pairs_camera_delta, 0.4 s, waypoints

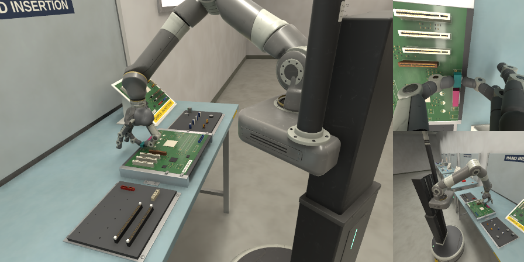R -222 57 1071, 0 89 46, -95 -14 27, 14, tips 0 -21 157, 30 95 176, 0 17 160, -30 95 176. Base. Camera 575, -6 -89 -45

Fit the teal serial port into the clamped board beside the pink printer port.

position x=+0 y=+6 z=+3 rotation rx=+0.0 ry=+0.0 rz=+0.0 grip=-14 thumb thumb_x=+0 thumb_y=+3 thumb_z=-1 index index_x=+0 index_y=+0 index_z=+0 middle middle_x=+0 middle_y=-5 middle_z=-2 ring ring_x=+0 ring_y=+0 ring_z=+0 | base forward=+0 left=+0 turn_left=+0.0
